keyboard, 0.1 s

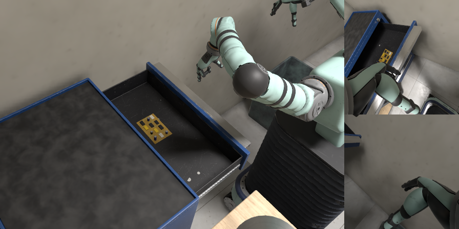R 472 697 1069, 5 100 -5, -64 7 76, 81, tips 13 -10 103, 18 89 104, 3 90 105. L 199 831 892, 42 89 18, 81 -46 36, 58, tips 13 8 104, 12 -87 104, 5 -36 62. Camera 1824, 5 77 63, 100 -7 0

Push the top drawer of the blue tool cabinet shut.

L> d2 f17 w2
